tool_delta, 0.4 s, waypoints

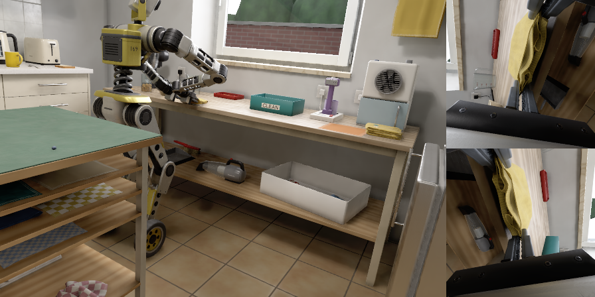R -144 305 2091, 48 42 77, 22 -91 36, 5. L -248 306 2155, 48 42 77, -23 91 -36, 7. Base. Camera 1121, 2 28 96, 100 -8 0

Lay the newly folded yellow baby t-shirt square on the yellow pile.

R500532500527500500497 L500467500473500500498 B500500500
